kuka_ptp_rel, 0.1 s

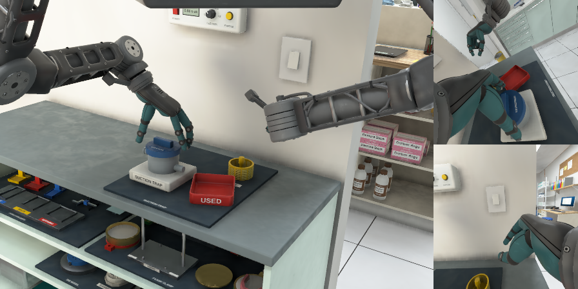R joints -56 19 -30 121 -96 -67 152, 216 -221 1034, 74 0 -67, 34 -86 37, 10, tips 15 29 125, 15 65 126, 6 43 74, -10 40 66. L joints 21 23 -54 93 66 -80 -79, 330 20 970, -1 1 -100, 57 82 0, 96, tips 15 12 123, 21 -106 124, 4 -106 125, -13 -107 122. Torso joints 613. Base. Camera -750 298 1422, 86 -33 -38, -34 -94 4

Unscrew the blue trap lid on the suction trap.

R: GRIP(10.4)
L: PTP_REL {A1 -0.08, A2 -0.21, A3 -0.15, A4 -0.67, A5 -0.10, A6 0.38, A7 -0.44}
